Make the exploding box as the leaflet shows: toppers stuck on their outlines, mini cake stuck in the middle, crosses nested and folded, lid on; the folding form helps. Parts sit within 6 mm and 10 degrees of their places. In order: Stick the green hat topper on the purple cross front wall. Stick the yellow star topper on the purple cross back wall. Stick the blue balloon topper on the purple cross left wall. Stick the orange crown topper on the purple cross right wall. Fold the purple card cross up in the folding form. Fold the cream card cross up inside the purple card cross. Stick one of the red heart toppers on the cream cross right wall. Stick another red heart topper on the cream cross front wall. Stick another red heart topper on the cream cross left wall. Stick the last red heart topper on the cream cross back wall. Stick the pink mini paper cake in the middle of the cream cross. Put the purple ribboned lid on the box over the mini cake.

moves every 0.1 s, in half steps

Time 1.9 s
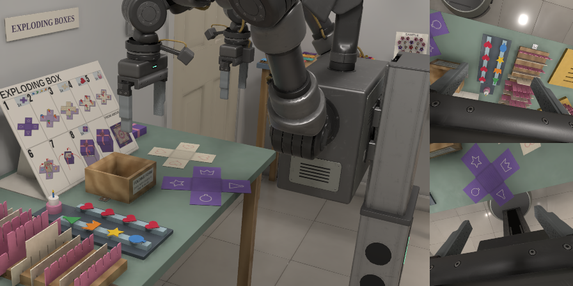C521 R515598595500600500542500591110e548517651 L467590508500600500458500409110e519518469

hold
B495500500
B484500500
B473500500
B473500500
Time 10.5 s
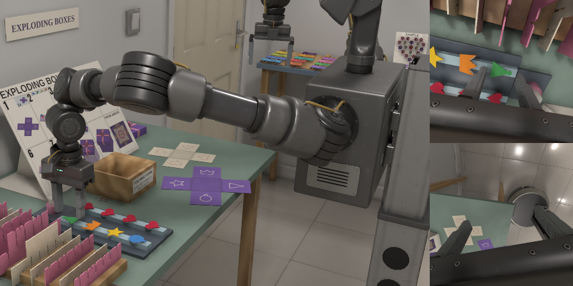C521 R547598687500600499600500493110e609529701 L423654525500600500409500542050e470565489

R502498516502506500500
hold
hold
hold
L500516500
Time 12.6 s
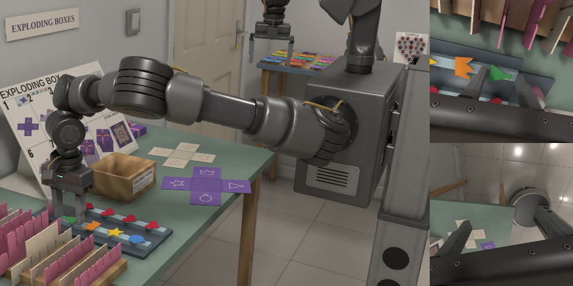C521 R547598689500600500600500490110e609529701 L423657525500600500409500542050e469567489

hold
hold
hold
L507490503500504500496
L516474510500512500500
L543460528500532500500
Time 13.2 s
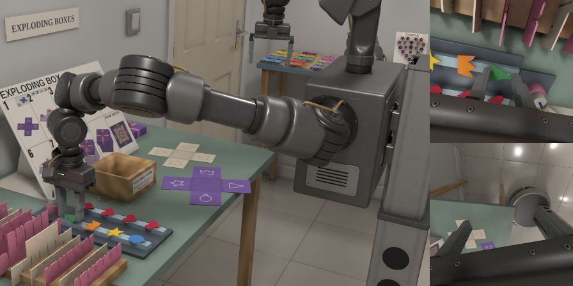C521 R547598689500600500600500490110e609529701 L424655526500600500411500545038e469566488

L576452551500558500500
L601452568500580500500
L612454574500588500500
L614456576500590498500
L617456578500592498500
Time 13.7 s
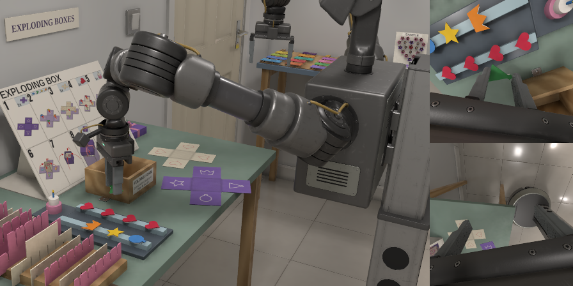C521 R548598689500600500599500490110e609529701 L446644540499600500450499587038e474555489

L617460578500594498500
L621466581500596498500e512452555
L621486581500594498500e509460572
L619512581500594498500e501476587
L617534580500592498500e493496602
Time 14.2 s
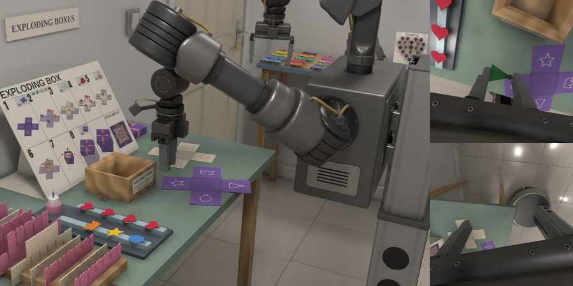C521 R548598689500600500599500490110e609529701 L478638562499600500538501592038e476545505

L617546580500592498500e493506618
L617552580502592498500e499514632
L617552578502590498500e509520640
L617554578500590498500e518526647
L610554575500588500500e532534647
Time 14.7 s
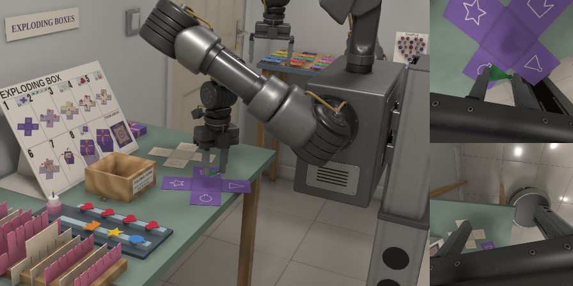C521 R547598689500600500600500490110e609529701 L508650582499600500593500536038e477548540

L590550559500570500500e532536621
L560542540502546498500e522534582
L529528520502522498500e508526541
L509514507502508500500
L502504500
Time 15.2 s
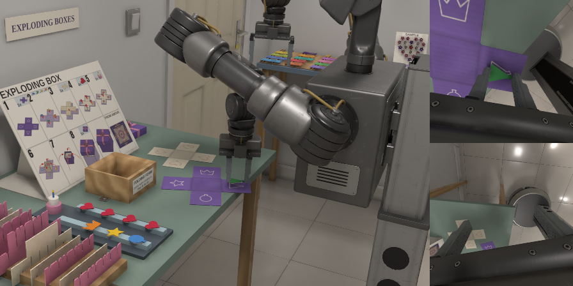C521 R547598689500600500600500490110e609529701 L521660591500600500600500499038e482555559

L500500500500500500500
hold
L500500500
L500502498
L497510496
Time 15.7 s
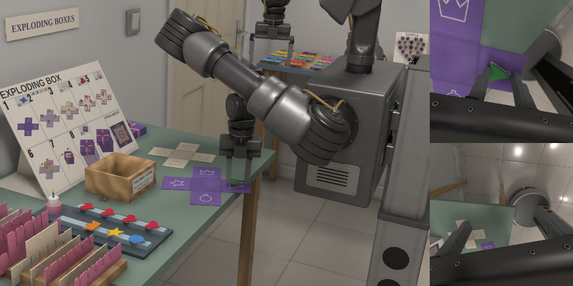C521 R547598689500600500600500490110e609529701 L521660591500600500600500499038e482555559

L497516494
L497516496
L498512498
L500506500
hold
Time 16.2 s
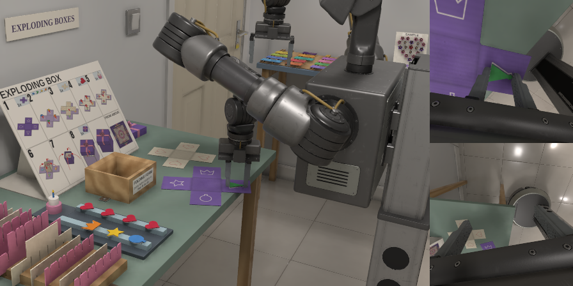C521 R548598689500600500600500490110e609529701 L521662591500600501600500499038e481558559

L500500500
L500494500
hold
hold
L500498500
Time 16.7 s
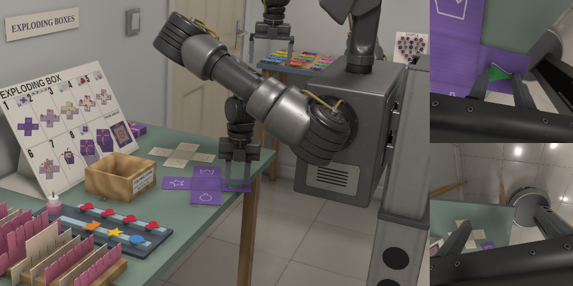C521 R548598689500600500599500490110e609529701 L521662591500600500600500499038e481557559

hold
hold
hold
L500500500500502500514
hold
L500500498500500500500
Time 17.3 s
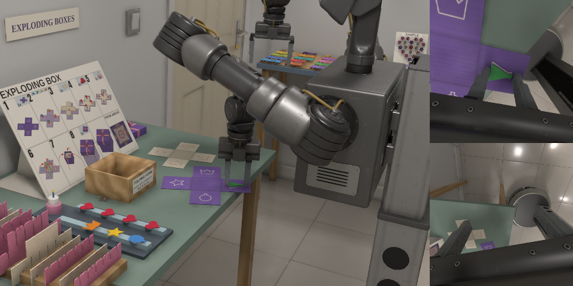C521 R548598689500600500600500490110e609529701 L521661591500600500600500498048e482557559

hold
hold
hold
L497492496500498500500
L490480489500494500500
L469472466500486500500
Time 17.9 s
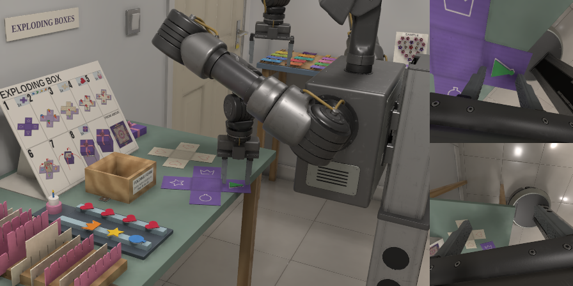C521 R548598689500600500600500490110e609529701 L519659589500600500600500502052e481556557

L442474436500474500500
L420478411500464500500e459480375
L406482397500458500500e462486352
L401484393500454500500e470494339
L403486393498454500500e479502333
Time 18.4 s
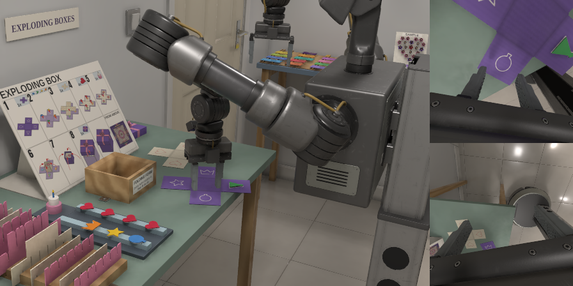C521 R547598689500600500600500490110e609529701 L498654566500600501593500536052e472552524

L405484393498456500500e496506339
L403484393498456500500e509510345
L403488393500456500500e521514355
L401492391500454500500
L399494392498454502500
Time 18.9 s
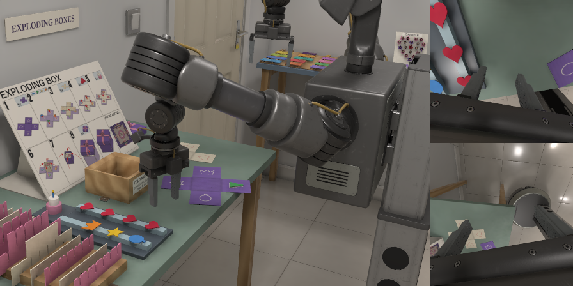C521 R548598689500600500599500490110e609529701 L473651538501600501572499569052e475556484

L399498394498454502500
L404502397498456500500
L411504402498458500500e524522442
L427508420498468502500
L452514450498480502500
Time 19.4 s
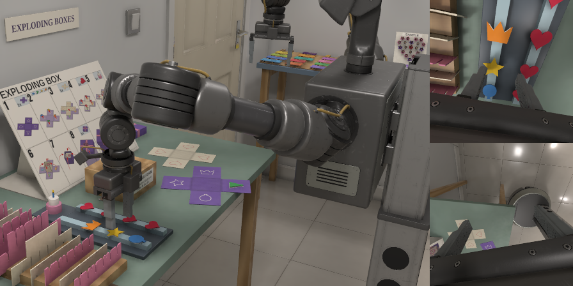C521 R547598689500600500600500490110e609530701 L452652514501600501545499590052e481563465

L474514476498490502500
L489508494
hold
hold
hold
hold
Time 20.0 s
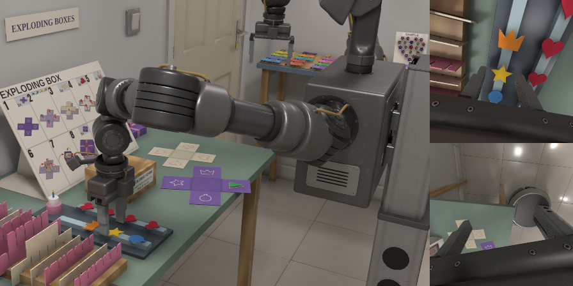C521 R547598689500600500600500490110e609529701 L450654512500600500542500591052e481565464

hold
L498512500
L500522502
L500520502
hold
hold
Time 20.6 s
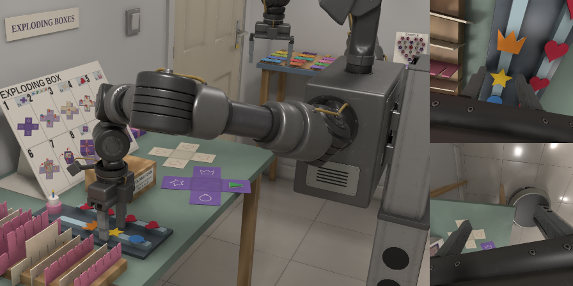C521 R547598689500600500600500490110e609529701 L449657513500600500542500591052e480566464

hold
hold
L500500500500500500484
hold
hold
hold
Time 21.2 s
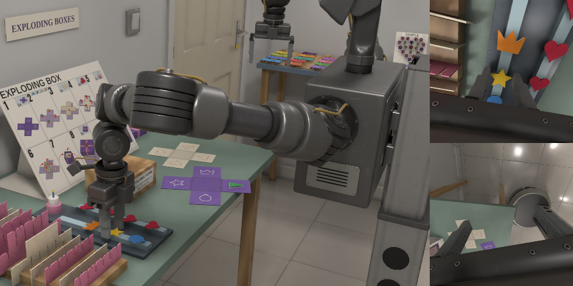C521 R547598689500600500600500490110e609529701 L449657513500600500542500591039e480566464

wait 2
L500498500500500500497
L503488506500498500500
L507476519500496500500
L520470550500492500500
L530470580500488500500
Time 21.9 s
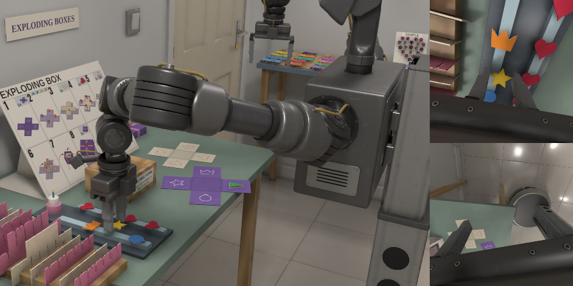C521 R547598689500600500600500490110e609529701 L450654515500600500540500592039e480564467

L541476611500484500500e472462583
L548482630500480498500
L551490636500480498500
L551496636500480500500
L552502634500478500500e479484629
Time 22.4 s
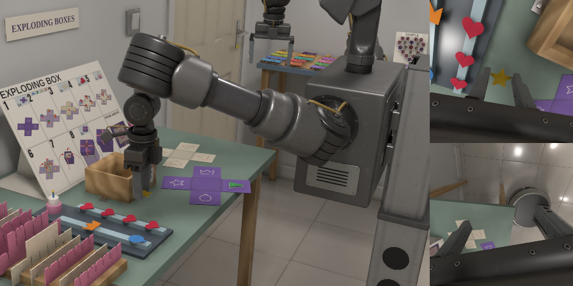C521 R547598689500600500599500490110e609529701 L463649549500600500524501597039e472557493

L553504636502478500500
L551512636502478500500
L548522632502480500500
L543534615500482500500e502520621
L536540594500484500500
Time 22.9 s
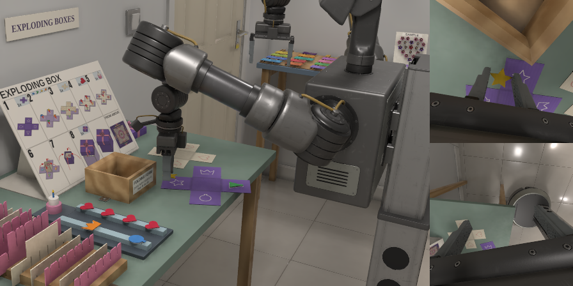C521 R547598689500600500599500490110e609529701 L475654583500600499506501600039e470558527

L523536559502490500500
L511528533502496500500
L504516512
hold
L500500498
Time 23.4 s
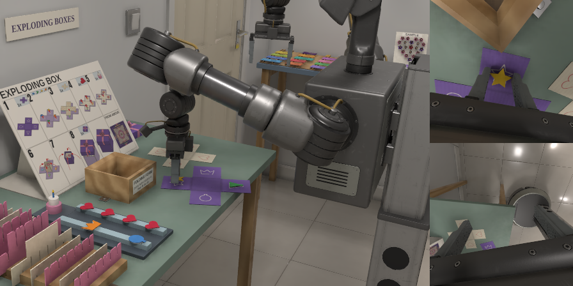C521 R547598689500600500600500490110e609529701 L479660592500600500501500600039e470563537

hold
hold
hold
L498508500
L498516502
L501518504
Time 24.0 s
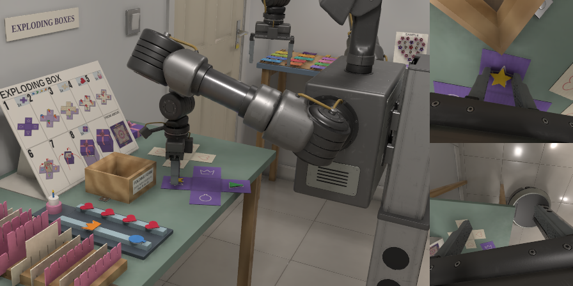C521 R548598689500600500599500490110e609529701 L479661592500600500501500600039e470564538

L500512502
L500506500
L500504500
L500498500
L500494500
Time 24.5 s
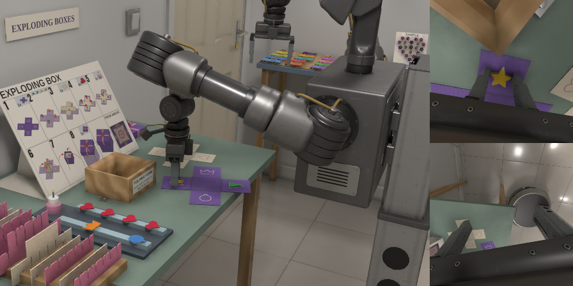C521 R548598689500600500600500490110e609530701 L479662592500600500501500600039e470565538

L500492500
hold
hold
hold
hold
L500500500500500500513
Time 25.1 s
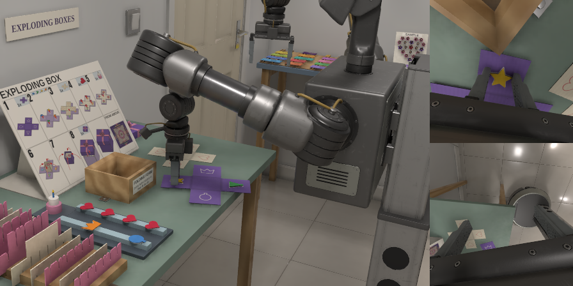C521 R547598689500600500599500490110e609529701 L479661592500600500501500600039e470564538

hold
hold
hold
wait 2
L499494494500502500500
L498482486
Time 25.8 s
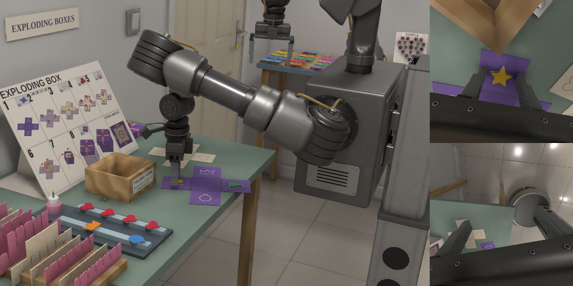C521 R547598689500600500600500490110e609529701 L479661592500600500501500600052e470564537

L494472462500506500500
L487470427500510500500
L480472394500514500500e494472392
L477476372500518500500e499474371
L475478360500520500500e507480357
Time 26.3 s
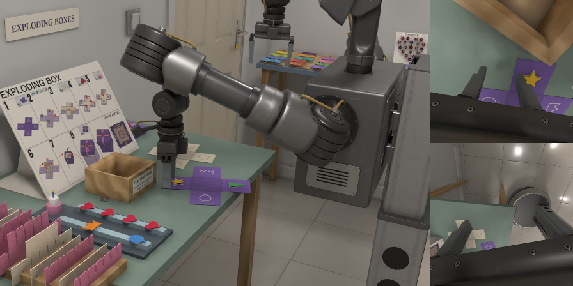C521 R547598689500600500600500490110e609530701 L475654571500600500511500599052e469558516

L475480358500520500500
L475484356500520500500
L474490354498520498500
L474496354498520498500e542518360
L475498356498518500500e551524367
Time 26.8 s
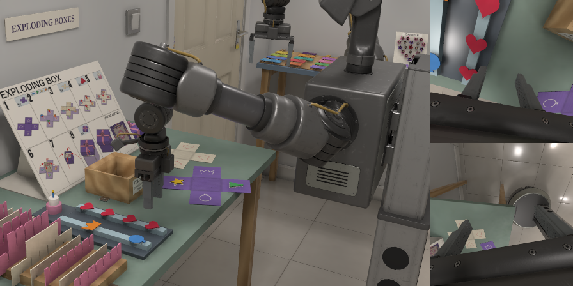C521 R547598689500600500599500490110e609529701 L468651535500600501529499596052e476559478

L476500364498518500500e555532379
L480506378498516500500e553540395
L484510405498514500500e541536425
L489516439498508500500e526526456
L492514471498504500500
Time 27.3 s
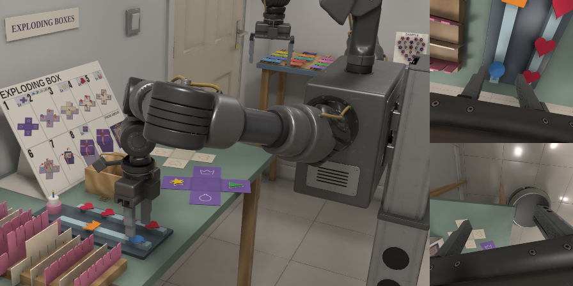C521 R548598688500600500600500490110e609530701 L464653507500600501541499591052e488568454

hold
hold
L500500500
hold
L500502500500500500491
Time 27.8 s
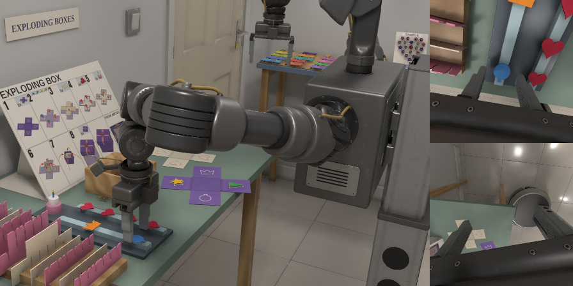C521 R548598689500600500599500490110e609530701 L463654506500600500542500591052e488569453

L500514502
L500524502500498500500
L500520500
hold
hold
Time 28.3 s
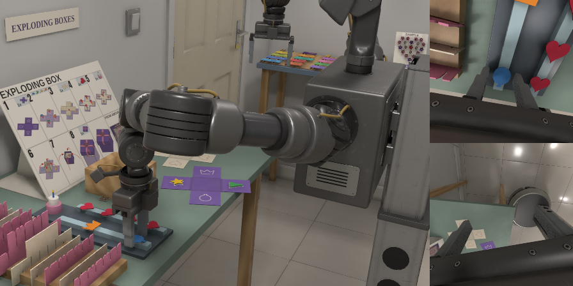C521 R547598689500600500600500490110e609530701 L463657506500600500541500591043e487570454

hold
hold
hold
L500500500500500500484
hold
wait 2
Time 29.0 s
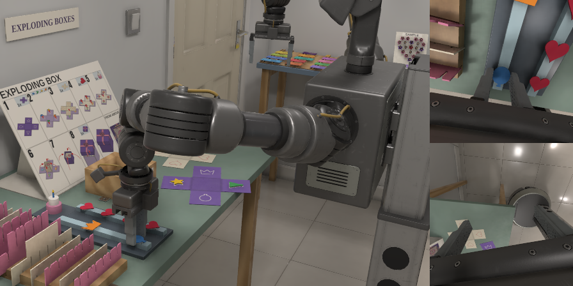C521 R548598689500600500599500490110e609530701 L463657506500600500541500591029e487570454

L503492506500496500500
L508480515500488500500
L524468539500466500496
L543464574500434500500
L557466599500414500500e465446578
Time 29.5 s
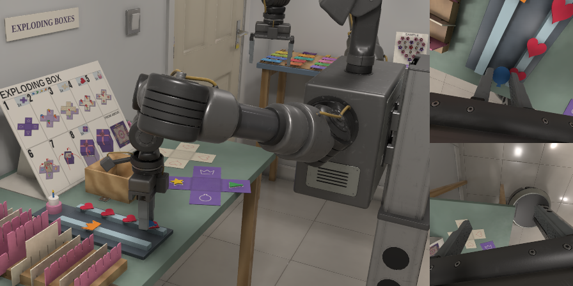C521 R547598688500600500600500490110e609530701 L468652514500600500518500598029e485566459

L561472608500406500500e463438592
L560480606502404498500
L562492606502404498500
R500498498 L563504610502402498500
L563520612502400500500e469474646
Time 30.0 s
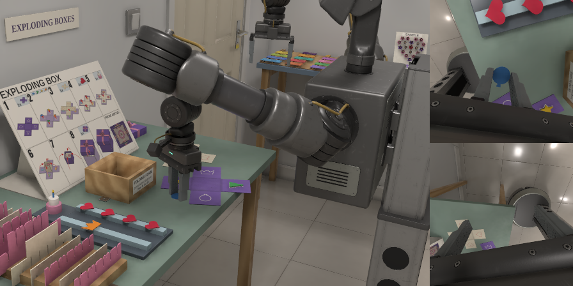C521 R547598688500600500600500490110e609529701 L485648544499600500431500573029e475553487

L566532616502398500500
L565538614502400500500
L563542608502404498500
L546540580502428498500
L527534547502458500500
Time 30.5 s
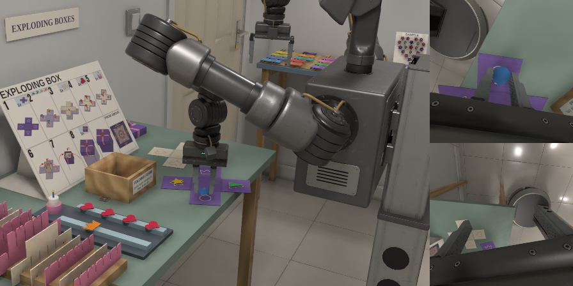C521 R548598689500600500599500490110e609529701 L499658569500600499400500506029e471554525

L511522519502482500500
L503508506502494500500
hold
hold
hold
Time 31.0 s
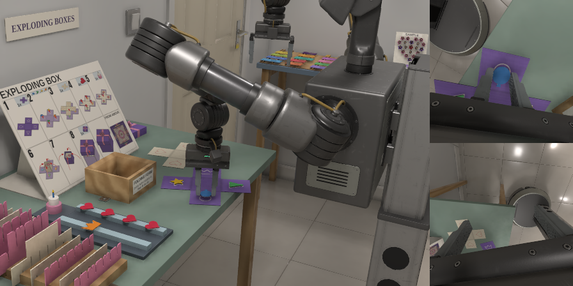C521 R547598689500600500600500490110e609529701 L500660570500600500400500501029e471557528

L498510500
L498518500500502500500
L498518500
L500512500e499504508
hold
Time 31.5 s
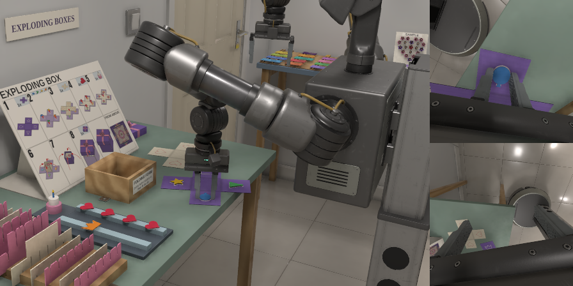C521 R548598689500600500600500490110e609529701 L500662571500600500400500502029e470559530

hold
L500500500
L500494500
hold
hold
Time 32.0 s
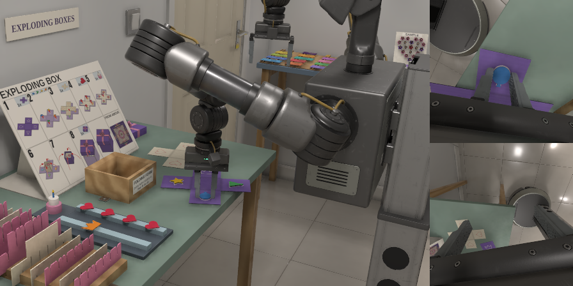C521 R547598689500600500600500490110e609529701 L500662571500600500400500502029e470558529

hold
L500498500
hold
L500500500500500500523
hold
hold
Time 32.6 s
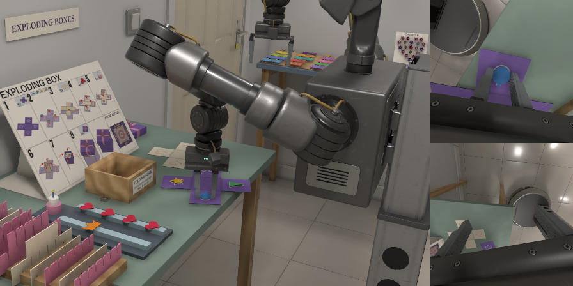C521 R547598689500600500599500490110e609529701 L500662571500600500400500502030e470557529

hold
hold
hold
L493490495500496500500
L482476485500490500500
L454466464500478500500
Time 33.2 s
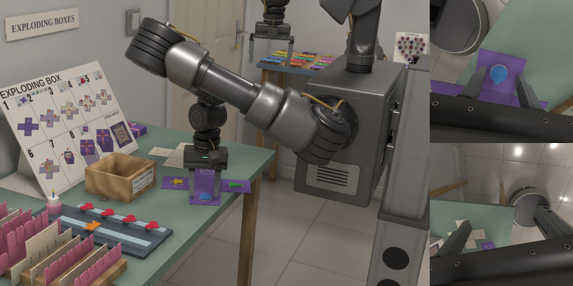C521 R547598689500600500600500490110e609529701 L498659569500600500400500498052e470556526

L422466437500462500500
L397470416500448500500e506492364
L387476410500442500500e513498367
L387478410500442500500e517506380
L388482412500442500500e517512398
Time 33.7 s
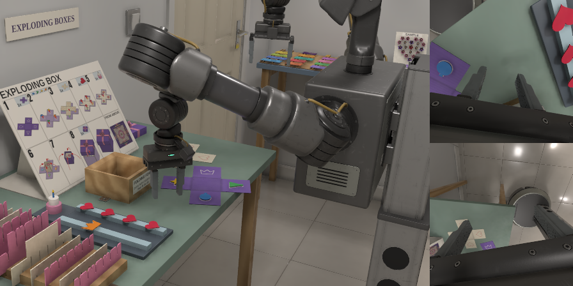C521 R547598688500600500599500490110e609529701 L473652550500600500410501457052e472554495

L386488412498440502500
L384496410498440502500
L386500410498442502500
L385502408498442500500e507520465
L402508424498450500500e501516482
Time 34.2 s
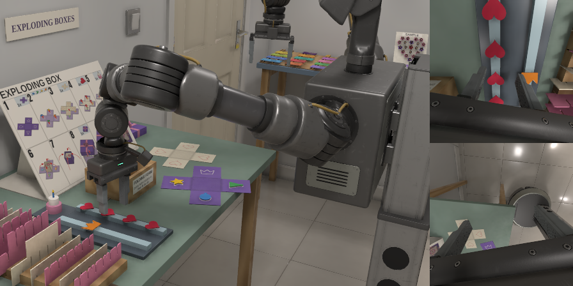C521 R547598689500600500600500490110e609529701 L444651527501600501443501418052e475560478

L432516447498466502500e495522493
L464518473498482502500e493522495
L484510490
hold
L500500502
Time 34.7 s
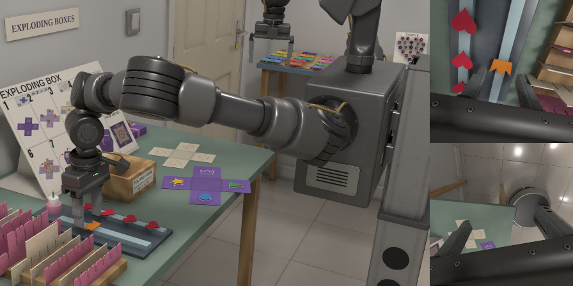C521 R547598689500600500600500490110e609529701 L435654519500600500458500409052e474564477

hold
hold
hold
L500514502
L502524502
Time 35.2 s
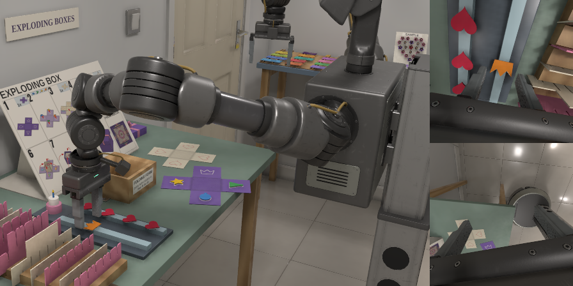C521 R548598689500600500600500490110e609529701 L435655519500600500458500409052e474564477

L502520500
L500508500
hold
hold
hold
L500500500500500500484
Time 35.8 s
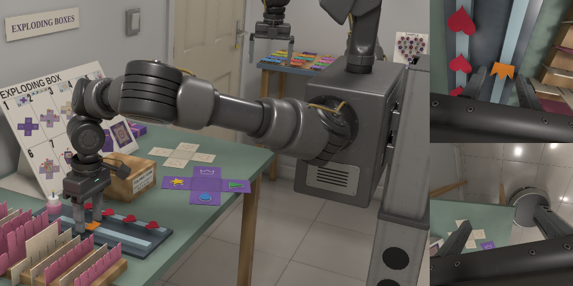C521 R547598689500600500599500490110e609529701 L435657520500600500458500409052e474566477

hold
hold
hold
L505492503
L508478511500504500500
